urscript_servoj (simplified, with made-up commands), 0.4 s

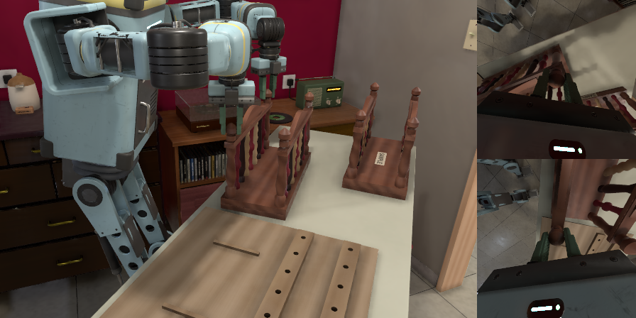R joints 106 47 -98 130 -88 85 169, 327 -177 229, 0 0 -100, 100 6 0, 28. L joints 108 38 -102 107 95 -82 -166, 430 166 227, 0 0 -100, 80 60 0, 28. Torso joints 512. Base. Camera 373 -1125 585, -3 91 -42, 100 4 2
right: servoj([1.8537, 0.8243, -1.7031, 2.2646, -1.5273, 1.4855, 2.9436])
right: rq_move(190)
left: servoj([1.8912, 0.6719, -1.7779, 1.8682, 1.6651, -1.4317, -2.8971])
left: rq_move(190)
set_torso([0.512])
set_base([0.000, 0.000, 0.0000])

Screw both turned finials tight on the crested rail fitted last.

right: servoj([1.8490, 0.8255, -1.7065, 2.2687, -1.5358, 1.4819, 2.9382])
right: rq_move(155)
left: servoj([1.8914, 0.6735, -1.7786, 1.8675, 1.6638, -1.4310, -2.8992])
left: rq_move(155)
set_base([0.000, 0.000, -0.0003])
